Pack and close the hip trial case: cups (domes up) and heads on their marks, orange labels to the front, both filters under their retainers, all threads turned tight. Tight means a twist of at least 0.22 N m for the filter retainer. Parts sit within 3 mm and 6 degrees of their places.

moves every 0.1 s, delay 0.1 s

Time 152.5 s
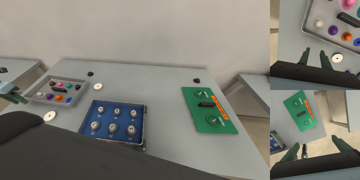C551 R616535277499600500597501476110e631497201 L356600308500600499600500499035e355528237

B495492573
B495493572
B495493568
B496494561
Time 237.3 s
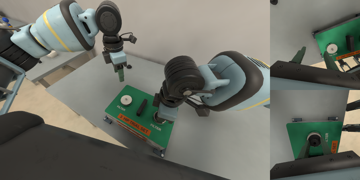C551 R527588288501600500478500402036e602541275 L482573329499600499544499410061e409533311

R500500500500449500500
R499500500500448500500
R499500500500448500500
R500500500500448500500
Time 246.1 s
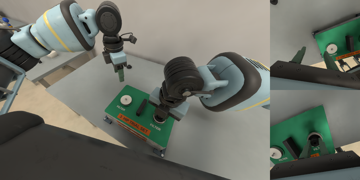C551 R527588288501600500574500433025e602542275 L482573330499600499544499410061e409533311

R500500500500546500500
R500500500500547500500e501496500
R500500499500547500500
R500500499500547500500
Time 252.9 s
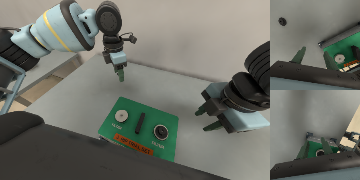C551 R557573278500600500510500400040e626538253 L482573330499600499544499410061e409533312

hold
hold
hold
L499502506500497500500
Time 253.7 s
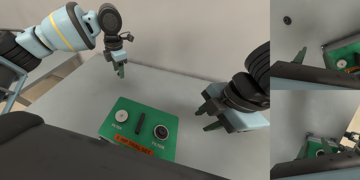C551 R557573278500600500510500400040e627538252 L480575338500600499556499417052e409534312

L489517554501476500495
L489518556501475500500e517503505
L489518555501475500496
L490517553501476500500
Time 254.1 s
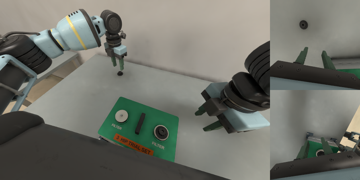C551 R557573277500600500510500400040e627538252 L475583362500600498582499442043e415537314

L491518548501477500500
L493525540501481501500
L495535531501486501500
L497534521501492500500
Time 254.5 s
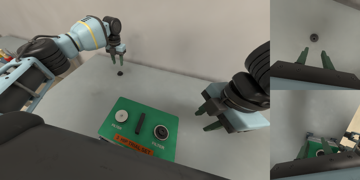C551 R557573278500600500510500400040e627538252 L472593381499600498595500470043e429540316

L498526510
L499514503
L500506500
hold
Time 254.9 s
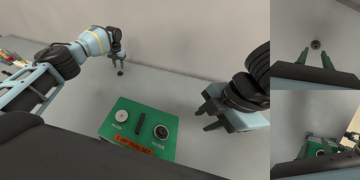C551 R557573278500600500510500401040e627538252 L471603384500600499597500474043e436545316

hold
hold
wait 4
L501506500
L501514500
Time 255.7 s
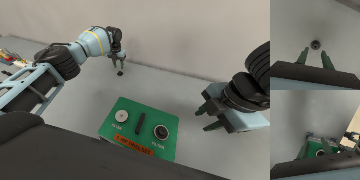C551 R557573278500600500510500400040e627538252 L471603384500600499597500474043e435545316

L501522500
L501526500
L501522500
L500515500
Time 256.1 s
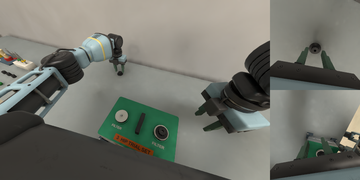C551 R557573277500600500510500400040e627538252 L471613384500600499597500474043e437550316

L500506500
hold
hold
L500500500500500500460
L500500500500500500460
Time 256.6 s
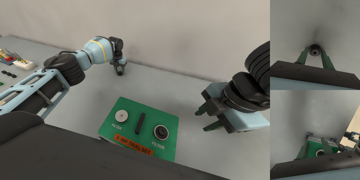C551 R557573278500600500510500400040e627538252 L471615384500600499597500474043e438552316

L500500500500500500462
hold
hold
hold
L500493500
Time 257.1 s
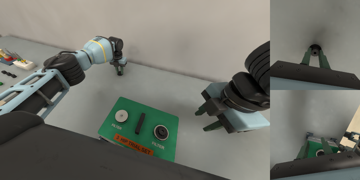C551 R557573278500600500510500400040e627538252 L471615384500600499597500474026e438552316

L500483500e497488502
L500467500
L500454500
L500446498
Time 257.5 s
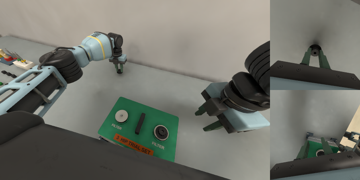C551 R557573278500600500510500400040e627538252 L471610384500600499597500474026e436547316

L501444495499499500500
L502447484499497500500
L504455471500494500500e470478498
L505472462500490500500
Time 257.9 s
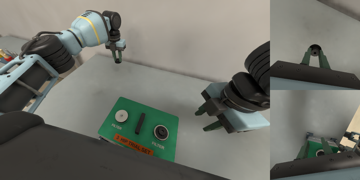C551 R557573278500600500510500400040e626538252 L472584381500600499597500476026e432536316

L507487456499487500500
L508496452499486500500
L509499446499485500500e472503494
L510501441499485500500e475500493
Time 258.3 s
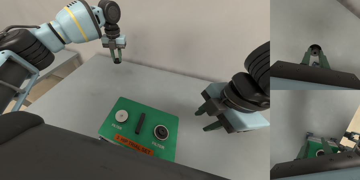C551 R557573278500600500510500400040e627538252 L475575363499600500600501494026e417534314

L510502441499485500500
L511502441499485500500
L510503441499484500500
L510501441499484500500
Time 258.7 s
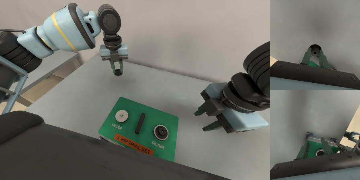C551 R557573278500600500510500400040e627538253 L479576338499600500599501516026e409535312

L510501440499485499500e498496499
L511501441499485499500e504495501
L511501440499484500500e508495503
L511503443499485500500e514493504
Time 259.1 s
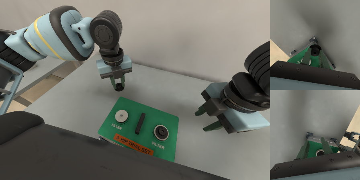C551 R557573277500600500510500400040e627538252 L483575312500600500592500538026e407533311

L510505448499486500500
L507510460499489500500
L504514479
L502513492
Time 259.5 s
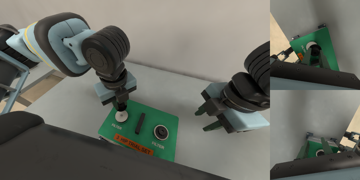C551 R557573278500600500510500400040e627538253 L487577291499600500583501556026e414531313

hold
hold
L500500500
hold
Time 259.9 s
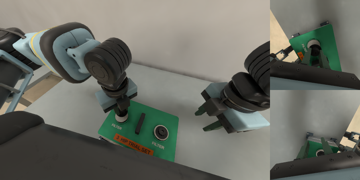C551 R557573278500600500510500400040e627538252 L488581289499600499582501557026e415533313

L499503499
L497508498
L496513497
L498514498
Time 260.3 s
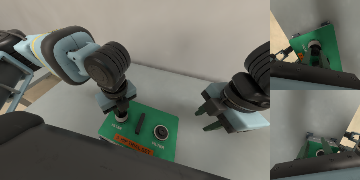C551 R557573278500600500510500400040e627538252 L487582288499600499582501557026e414534313

L500512499
L500509500
L500507500
hold
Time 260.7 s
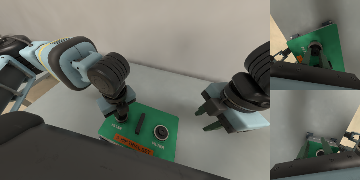C551 R557573278500600500510500400040e627538252 L486588288499600499582501557026e414537313

hold
hold
L500501500500521500500
L500501500500543500500
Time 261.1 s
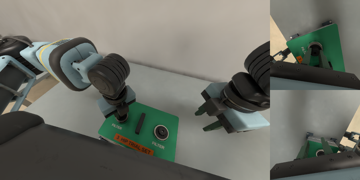C551 R557573278500600500510500400040e627538252 L486588288500600499584501554025e414537313

L500501500499552500500e500501500
L500501500499552500500
L500501500500551500500
L500501500500552500500
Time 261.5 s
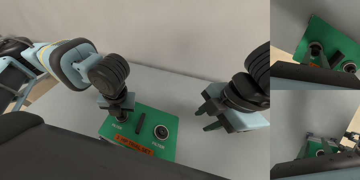C551 R557573278500600500510500400040e627538253 L486588288500600499598500482025e414538313

L500501500499552500500
L500501500499552500500
L500501500499552499500e500502499
L500501500499552499500
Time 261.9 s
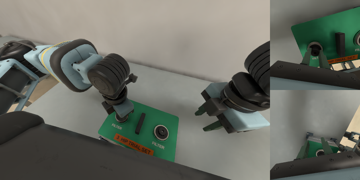C551 R557573278500600500510500400040e627538253 L486588288499600499558500418025e414540314

L500501500499552500500
L500501500499552500500
L500501500499552500500
L500501500499552500500e500501500
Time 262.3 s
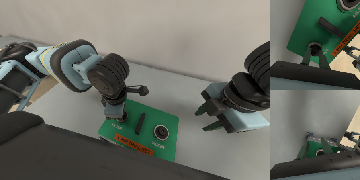C551 R557573278500600500510500400040e627538252 L486588288500600499484499401025e414542313

L500501500499552500500
L500501500500552500500
L500501500500551500500
L500501500499551500500
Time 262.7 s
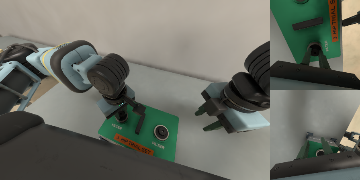C551 R557573278500600500510500400040e627538252 L486588288500600499419499441025e414542313

L500501500499552500500e501502500
L500501500500552500500
L500501499500552500500
L500501500500551500500
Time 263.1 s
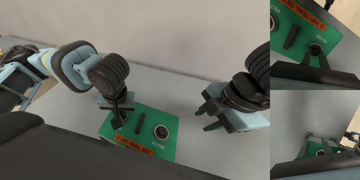C551 R557573277500600500510500400040e627538252 L486588288500600499401500514025e414543313

L500501500500551500500e500502500
L500501500500552500500
L500501500499552500500
L500501500499552500500
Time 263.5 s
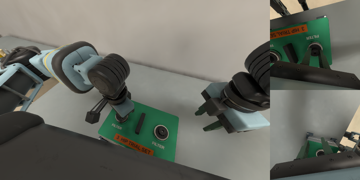C551 R557573278500600500510500400040e627538253 L486588288500600499439501579025e415545314

L500501500499551500500e499501500
L500501500499548500500
L500501500499530500500
hold
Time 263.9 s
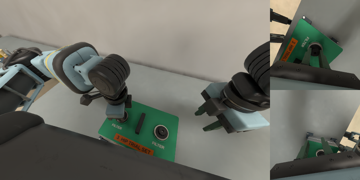C551 R557573278500600500510500400040e627538253 L486588288500600499506501600025e415546314

hold
L500501500499500500500
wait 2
L500501500500499500511
hold
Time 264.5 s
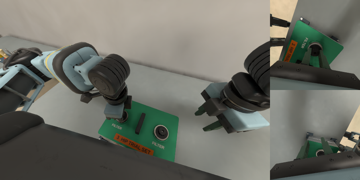C551 R557573278500600500510500400040e627538253 L486588288500600499510501599025e415546314

L500501500499500500500
hold
L500500500500496500500
L500500500500478500500
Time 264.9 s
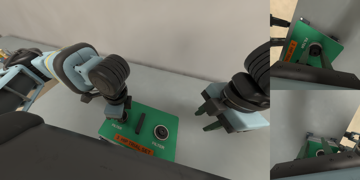C551 R557573278500600500510500400040e627538252 L486589288500600499510502599036e415546313

L500500500500458500500
L500500500500450500500
L500500500500448500500e499495500
L500499500500448500500
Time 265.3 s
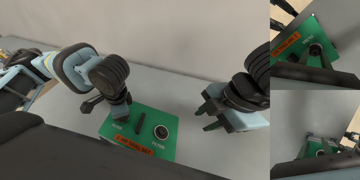C551 R557573278500600500510500400040e627538252 L486589288500600498459501591036e414546313

L500499500500448501500
L499500500500448501500
L500500500500448501500
L500500500500448500500e498495500
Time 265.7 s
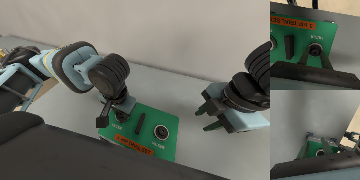C551 R557573278500600500510500400040e627538252 L486588288500600498407500536036e414545313

L500500500501447500500
L500500500501447501500
L500500500500448500500
L500500500500449500500
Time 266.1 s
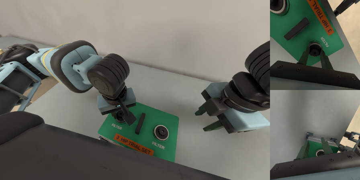C551 R557573277500600500510500400040e627538252 L486588288500600499409499459036e414543314

L500500499500448500500e499495500
L500500499500448500500
L500500500500448500500
L500500501500448500500
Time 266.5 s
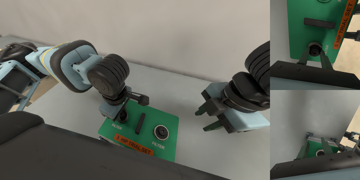C551 R557573278500600500510500400040e627538252 L486588288500600499464499407036e414542313

L500499501500448500500
L500499500500448500500e499494500
L500500500500448500500
L500500500500448500500
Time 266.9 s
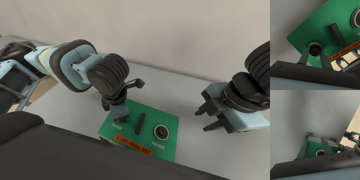C551 R557573277500600500510500400040e627538252 L486588288500600499540499408036e414540313

L499500500500447501500
L500500500500448501500
L500500500500448500500e500494499
L500500500500448500500
